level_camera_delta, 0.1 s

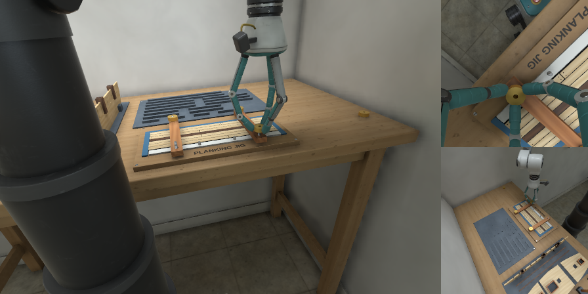R 75 199 441, 0 100 0, -44 0 90, 19, tips 0 -15 199, 15 9 199, -13 9 199. Base. Camera 1070, -3 49 87, 100 6 0

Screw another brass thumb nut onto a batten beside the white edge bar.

R500505500500500500485t500510497i484490493m515492494 B500500500
